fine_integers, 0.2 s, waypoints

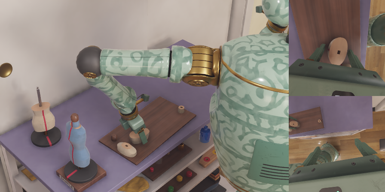R 412 19 323, 21 32 -92, 84 -54 0, 110. L 230 439 30, 17 -24 -96, -81 -59 0, 73. Base. Camera -1026 291 1173, 79 8 -60, 10 -99 0
41156,1851,32324,-25521,-13961,-5177,11000,23005,43949,2967,26593,-13464,3991,7304,0,0,0

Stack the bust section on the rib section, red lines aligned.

41151,1849,32318,-25628,-13807,-5170,11000,23025,43958,2994,26618,-13548,3899,3304,0,19,-4
